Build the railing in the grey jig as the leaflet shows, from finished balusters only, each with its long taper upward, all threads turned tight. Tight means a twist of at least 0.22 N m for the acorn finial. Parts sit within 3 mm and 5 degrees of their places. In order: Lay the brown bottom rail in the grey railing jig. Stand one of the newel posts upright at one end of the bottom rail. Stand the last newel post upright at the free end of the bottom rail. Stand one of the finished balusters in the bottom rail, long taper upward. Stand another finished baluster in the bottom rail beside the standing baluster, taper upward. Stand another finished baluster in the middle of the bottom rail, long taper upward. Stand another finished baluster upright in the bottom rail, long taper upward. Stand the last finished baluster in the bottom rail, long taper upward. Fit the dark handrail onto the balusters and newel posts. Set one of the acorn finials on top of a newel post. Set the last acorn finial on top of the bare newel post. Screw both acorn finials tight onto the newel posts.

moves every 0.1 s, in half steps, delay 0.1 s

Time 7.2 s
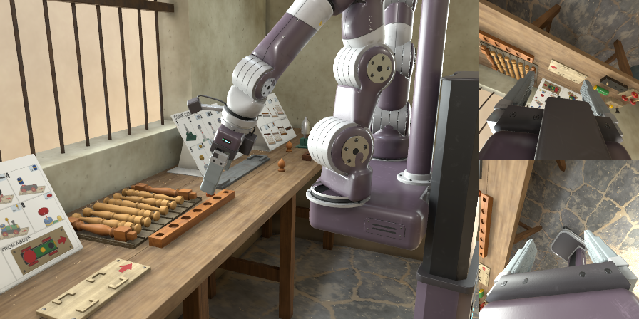C515 R605574599478596515596519518094e601473541 L485569462465589529473520406094e555473462

hold
R500494500 L500494500
R500482500e500484500 L500484500e500484500
R500468500e500466503 L500470500e496466499
R500458500e500458500 L500456500e500456500
R498448499e498458493 L498448499e509460502
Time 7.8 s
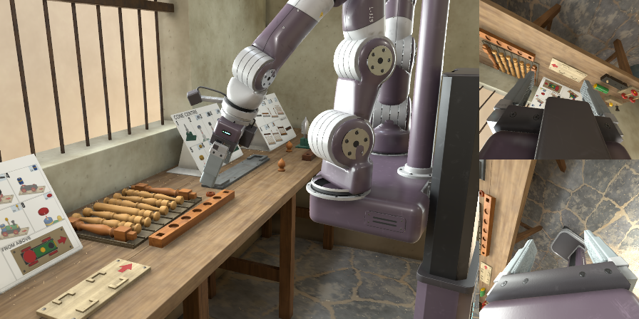C515 R605569599478596515596519518094e601469541 L485564462465589529473520406094e555470462

R498448499e498458493 L498448499e506460502
R500458500e500460500 L500458500e500458500
R500460500e502460501 L500462500e498460499
R499458502e500460500 L499460502e500460500
R500462500e500460503 L500460500e498460499
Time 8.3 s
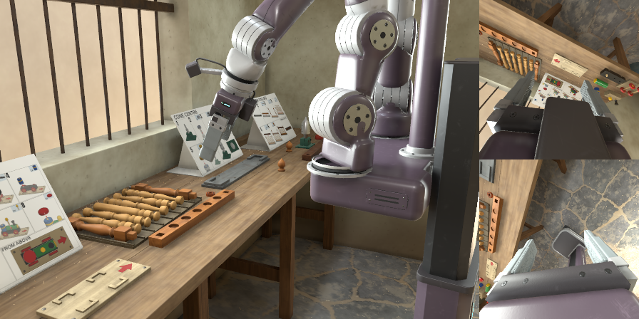C515 R605556599478596515596519518094e601457540 L485551462465589529473520406094e556458462

R500462500e500460503 L500462500e498460499
R498464499e502460504 L498464499e496460499
R498474499e503462508 L498474499e490462497
hold
hold
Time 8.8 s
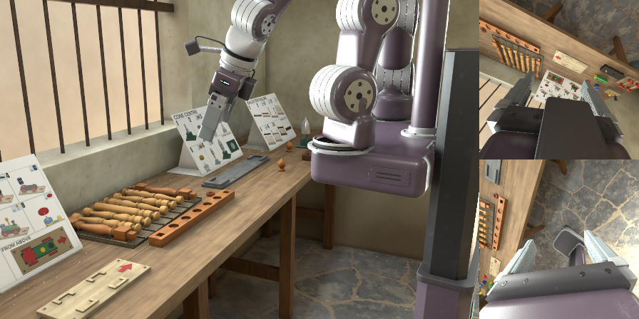C515 R605547599478596515596519518094e601446541 L485542462465589529473520406094e555447462

hold
hold
hold
L503512497503506497500
L507530495505514497500
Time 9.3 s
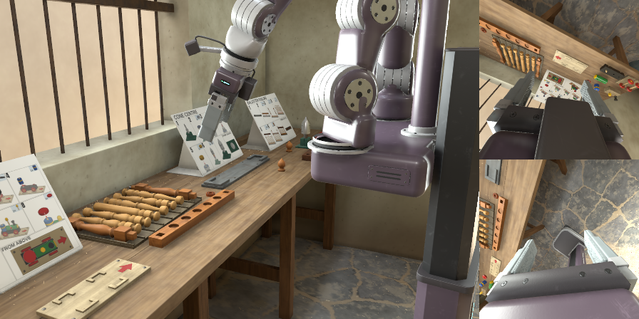C515 R605547599478596515596519518094e601446541 L485543462466589529473520406094e555447462

L512556492510526495500
L516580487514536496497
L523598485518542500500
L530606483519542506492
L534610485517542514500
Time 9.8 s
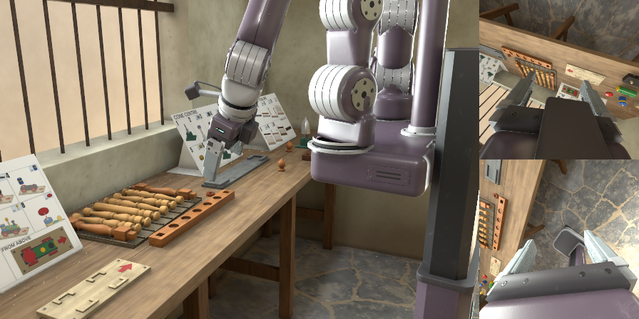C515 R605547599478596515596519518094e601446541 L489564459480585549446532422083e532452450

L539610486514540520491
L542612488513538524500
L543612489511534528496
L543612492507532532500
L541610493504530535500
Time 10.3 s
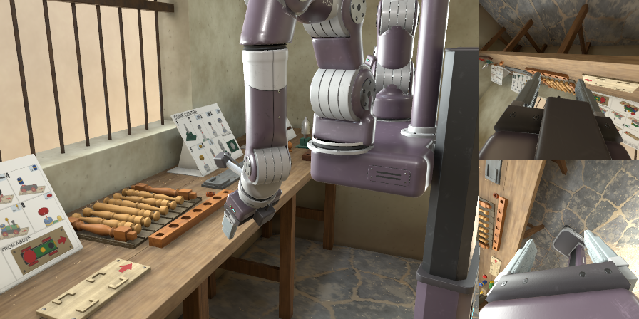C515 R605547599478596515596519518094e601446541 L500595455483573567417525451070e513481421

L538602493503528534500
L534588495501524530500
L525562498499516523500
R500500503 L514536499498508514500
L507518501498504506500
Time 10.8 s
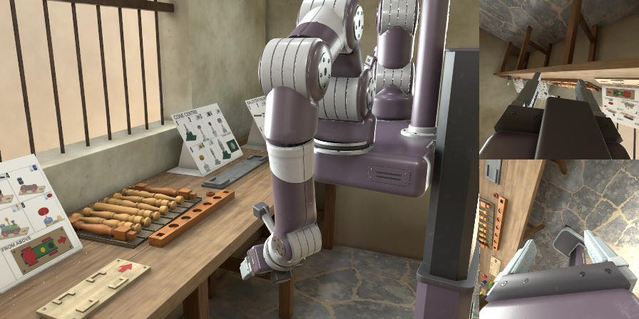C515 R605547599478596515596519518094e601446541 L509619454479565573404502471070e518511406

hold
hold
hold
hold
B501500499
B508497489
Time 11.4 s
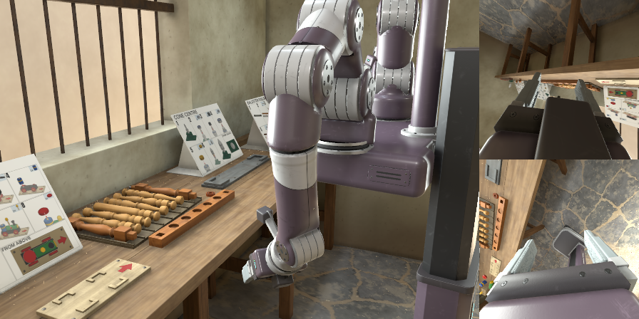C515 R605547599478596515596519518094e601446541 L509620454479565573404500472070e519514405

B519492472
B529488456
B535486449
B533487452
B525490464
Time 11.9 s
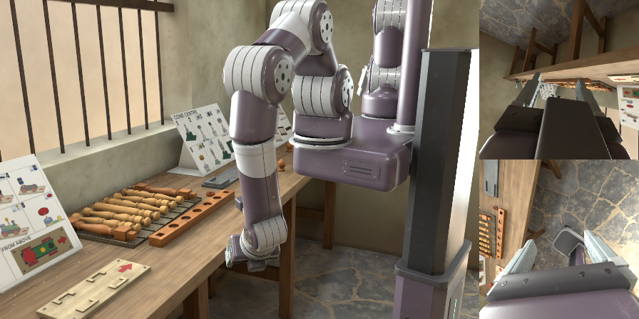C515 R611547606480596517598519507094e600446550 L498620473488565575401500483070e502514425

B513495481
B508498487
B516497476
B528494459
B536493450
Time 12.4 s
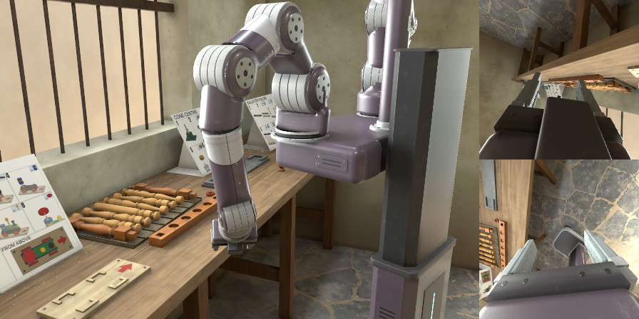C515 R618547610482596520598520497094e600446556 L492620490495565576400500493070e490514442

B536493450
B529494460
B516497478
B509499488
B514500479
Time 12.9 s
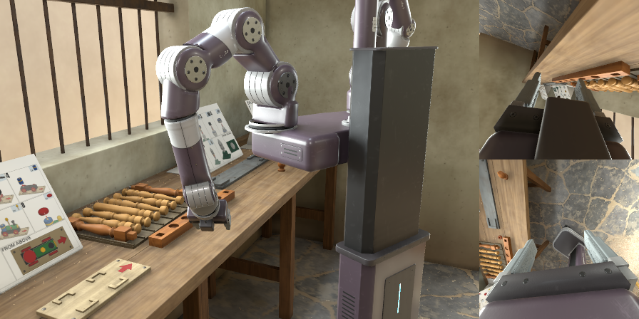C515 R622548621485597521597518481094e598446566 L479620520507566575400501509070e472514470

B526500463
B536500451
B538500450
B532500458
B520500474
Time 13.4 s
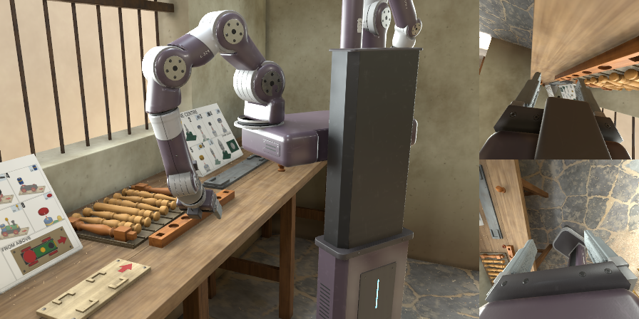C515 R627547623489597523593519468094e596446574 L472620543518565574403501523070e457514497

B509500488
B511502483
B523505466
B534506452
B538507449
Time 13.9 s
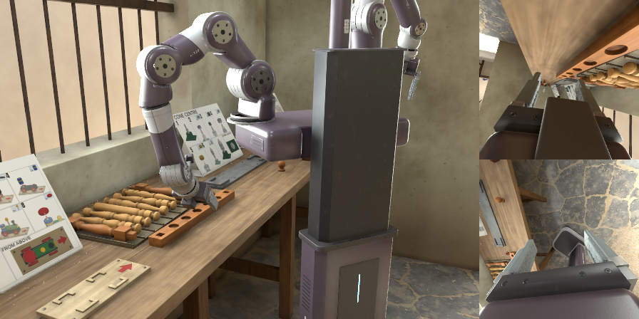C515 R632547620490596526589520459094e594446578 L469619558524564572405499532070e448514515

B534506455
B523504470
hold
hold
hold
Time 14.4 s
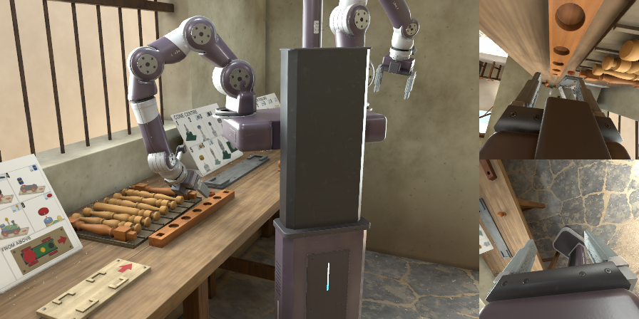C515 R632547627494597525583518447094e590446585 L463620586535566567411501545070e438514542

hold
hold
hold
hold
hold
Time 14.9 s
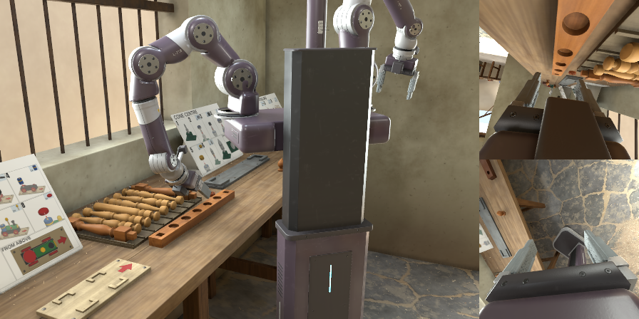C515 R632547625494597525583519448094e591446585 L463620584534565568411500545070e438514542

hold
hold
E504500
E521502
E550505
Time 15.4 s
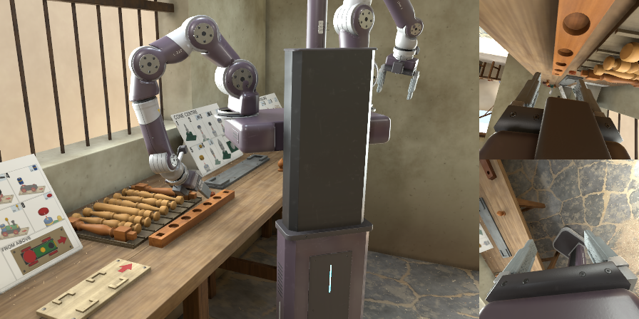C515 R633547625494596526583519448094e591446585 L464620583534565568411500545070e438514542

E583509
E612512
E631514
E638514
E631514
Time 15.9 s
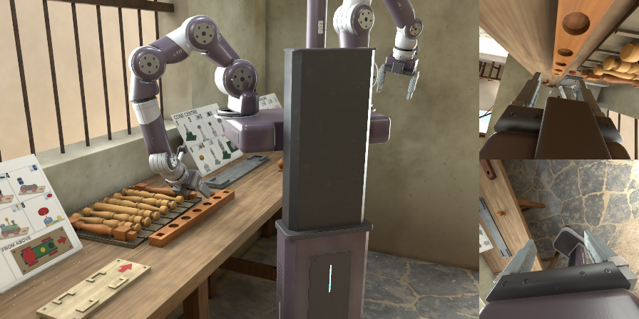C515 R633547625494596526583519448094e591446585 L464620584534565568411500545070e438514542

E612512
E581508
hold
hold
hold
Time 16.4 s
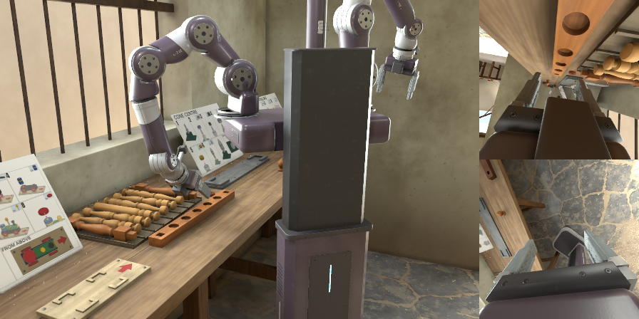C515 R633547625494596526583519448094e591446585 L464620584534565568411500545070e438514542

hold
hold
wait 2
L501504502
L500512504
L499520506
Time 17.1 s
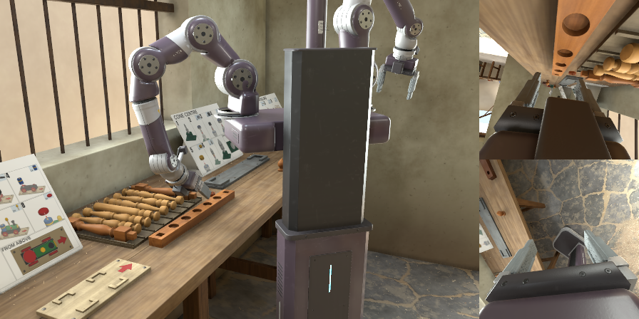C515 R633547625494596526583519448094e591446585 L464621584534565568410500545070e438514542

L499524506500502500500
L499520506
L499514503
L501506502
hold
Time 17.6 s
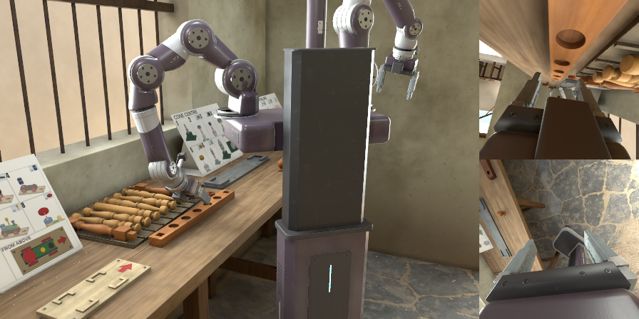C515 R633547625494596526583519448094e591446585 L463626585535565568411500545070e437520543

hold
L500500500
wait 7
L501498502
hold
hold
L502504503
L502512503
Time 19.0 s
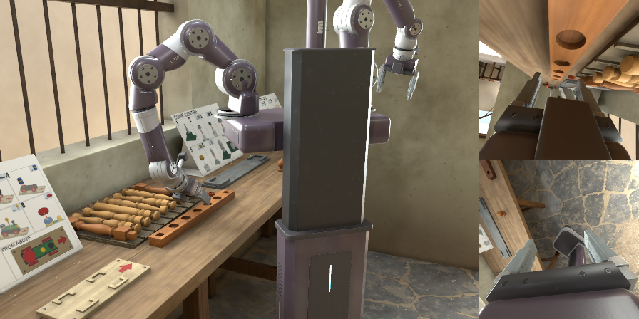C515 R633547625494596526583519448094e591446585 L463626585535565568411500545070e437520543

L502524503498498501500
L502534503
L501540502500498500500
L500540500
L500530500
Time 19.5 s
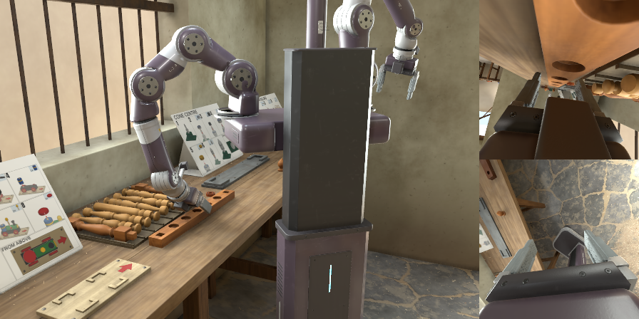C515 R633547625494596526583519448094e591446585 L464635586534565568410500544070e437528543

L500518500
hold
hold
L503498501500500500460
L501500502500500500460
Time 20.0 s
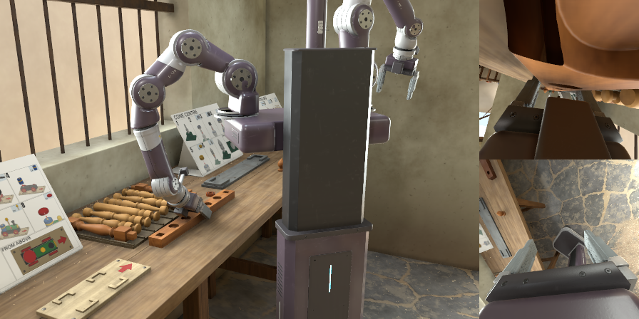C515 R633547625494596526583519448094e591446585 L464638585534565568410500544067e437532543

L500500500500500500460
L500500500498500501490
L500500500498500501490
L501500502500500500490
hold
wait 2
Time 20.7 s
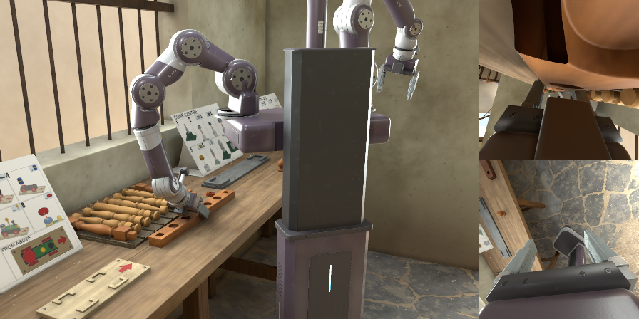C515 R633547625494596526583519448094e591446585 L464639585534565568410500544050e437532543

hold
L501492502
L501482502
L504468509500502500500
L509456518502506499500
L519448537501512497500
L527448556498518497500
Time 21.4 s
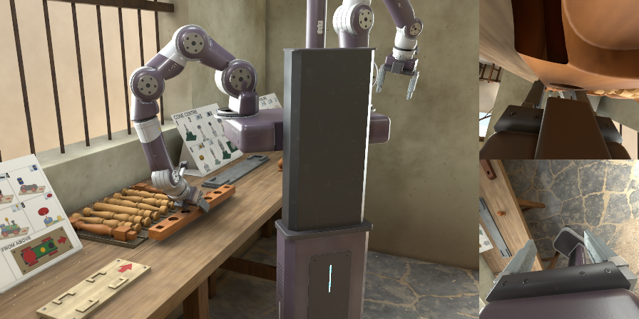C515 R633547625494596526583519448094e591446585 L464632587535566567411500546050e436526546

L534454575495524496500
L539462589496526498500
L537472598497526502500
L533478600496522505500
L530482602497516507500
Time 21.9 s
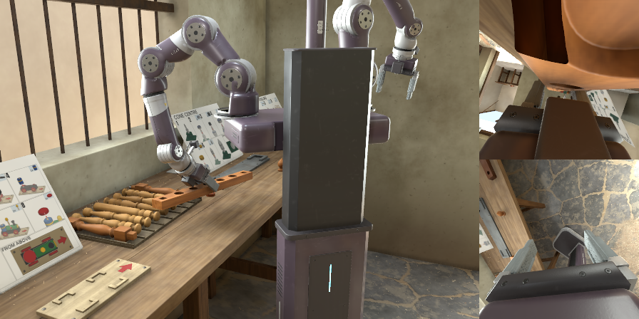C515 R633547625494596526583519448094e591446585 L473622609549569554423504564050e439513578

L527484604499512506500
L527486609500506504500
L530488614502500503500
L536490615506496501500
L538490614506494498500
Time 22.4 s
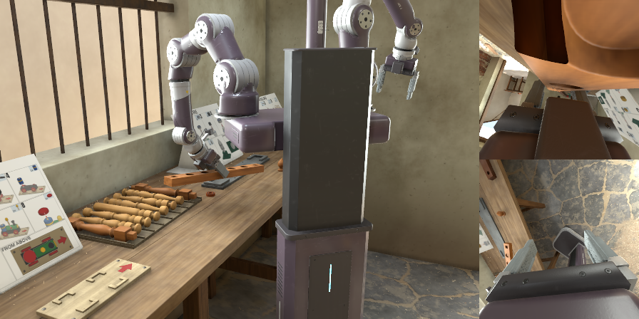C515 R633547625494596526583519448094e591446585 L482619639549573548429502570050e457508606

L541492612507490496500
L543494611506488494500
L544496609506486494500
L545500604506486494500
L547504603507484496500
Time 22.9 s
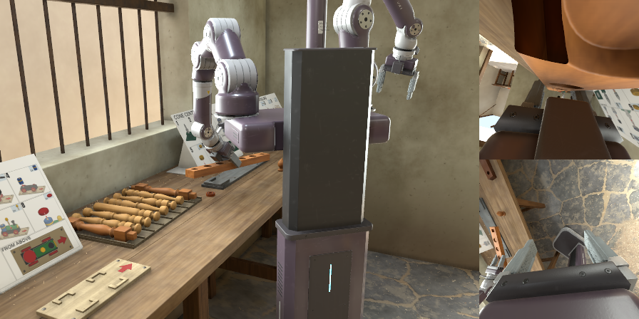C515 R633547625494597526583519448094e591446585 L494618670547569555422502563050e473511620

L548508600505484497500
L554510599503484498500
L558512591504484500500
L558514579504486502500
L550516563504490502500
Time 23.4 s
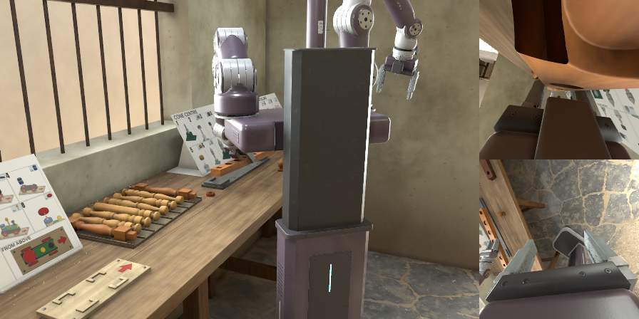C515 R633547625494597526583519448094e591446585 L510622697539566564414503550050e489522629

L537516543503494501500
L522514524503496501500
L508510512
L499506503
hold
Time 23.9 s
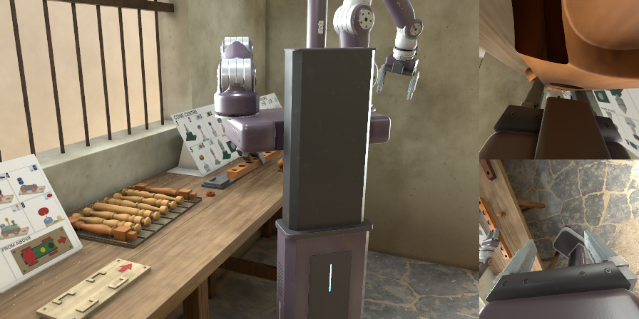C515 R633547625494597526583519448094e591446585 L519627708535566567411501545050e498531631

hold
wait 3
L498496497
L497496495
hold
hold
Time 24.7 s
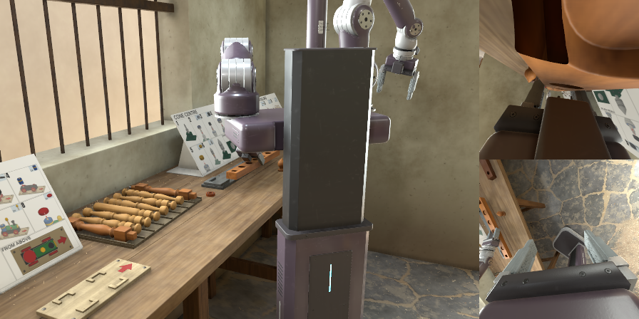C515 R633547625494597525583519448094e591446585 L519627708535566567411501545050e497531631

hold
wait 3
L481496507498498497500
L460498519496498491500
L446498523495498489500
L441498526495498489500
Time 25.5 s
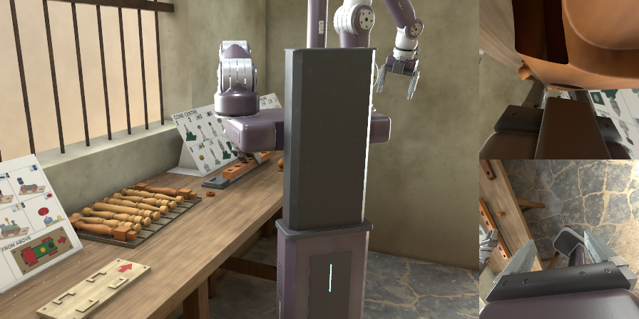C515 R633547625494596526583519448094e591446585 L513628711537566565411506545050e494532633

L441498526495496489500
L449500524496496491500
L466502514498498494500
L488508503
L498510501
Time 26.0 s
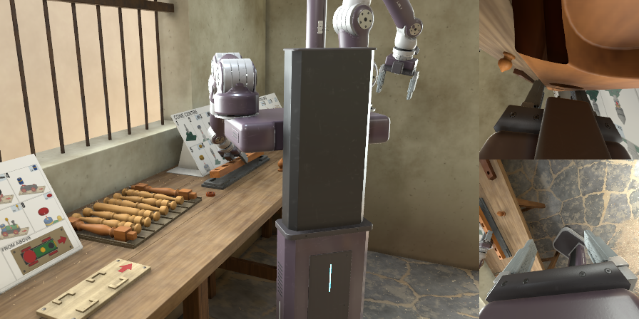C515 R633547625494596526583519448094e591446585 L501629717542565563411515543050e484537636

L501508502
L502504503
L503498508
L504498507
L502500503502500499500
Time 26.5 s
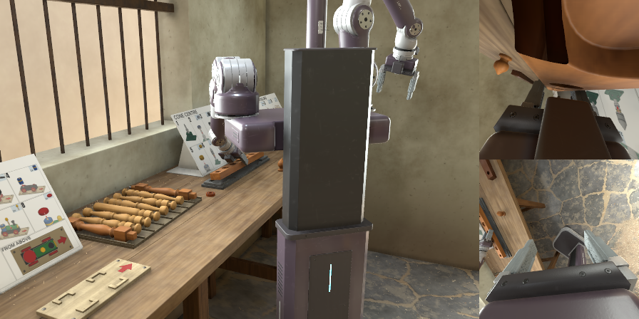C515 R633547625494597526583519448094e591446585 L501631719541565563411515543050e484541636

L502504503503500498500
L501504502505500497500
L500502500
L496500500
L493500500
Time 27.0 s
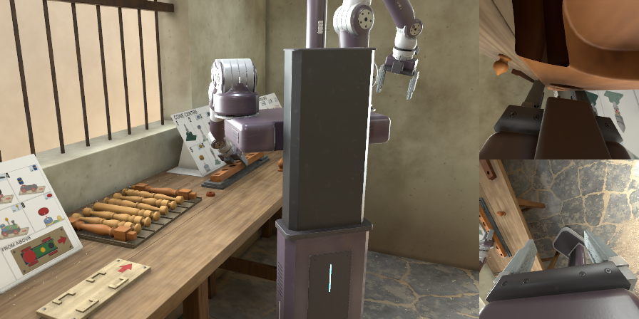C515 R633547625494597526583519448094e591446585 L501633719543563565411516543050e484544635

L491498501501500502500
L493498500504500507500
L494496499506498510500
L496498498507498515500
L498500497505498516500
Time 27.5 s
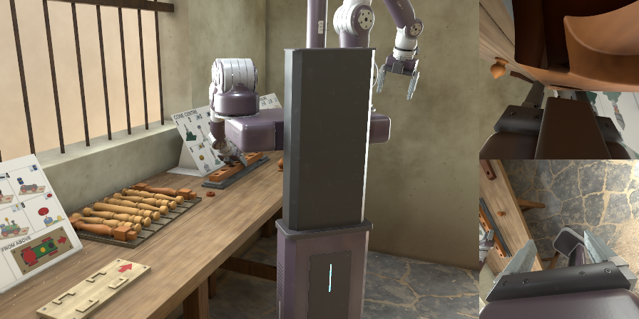C515 R633547625494597526583519448094e591446585 L500633719539563567411509544050e484545635

L500502496505498511500
L501504497502498506500
L501504497
L502502496
hold
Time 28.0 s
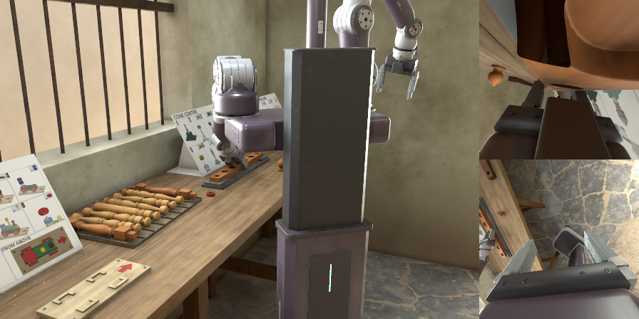C515 R633547625494597526583519448094e591446585 L501635719534564569410501543050e486545634

L500500496
hold
hold
L501502497500500500516
hold
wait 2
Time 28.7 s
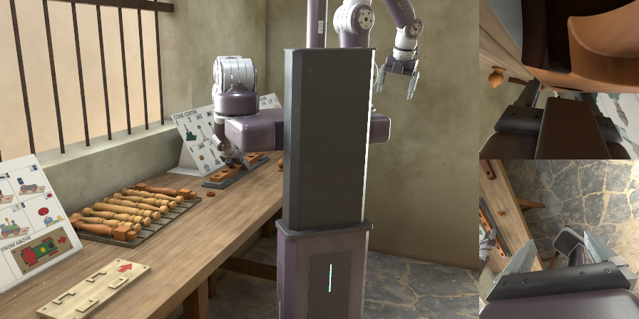C515 R633547625494596526583519448094e591446585 L501635718534564569410501543066e486546634

L499492498
L499486498
L497474492500502500500
L493462485498504501500
L484454472496508500500
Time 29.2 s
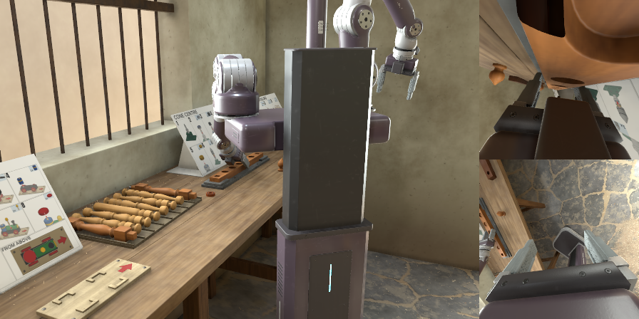C515 R633547625494597526583519448094e591446585 L501632718534564569410501544066e486542634

L475452450494514502500
L463456428494520502500
L457462411491526501500
L453470397488528503500
L450476392489528505500
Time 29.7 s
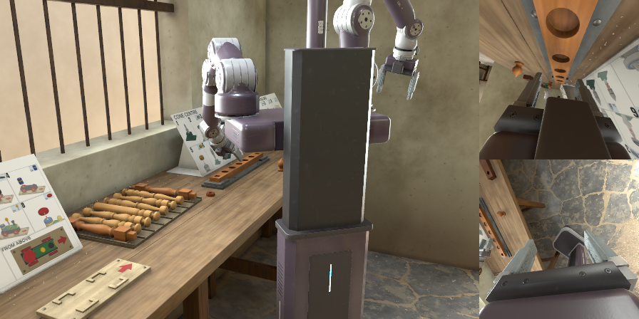C515 R633547625494597525583519448094e591446585 L492621703542568560417502556066e477524632

L448482390490528506500
L447488389490528506500
L442492388493528507497
L437494388494528509500
L436498389495528510500
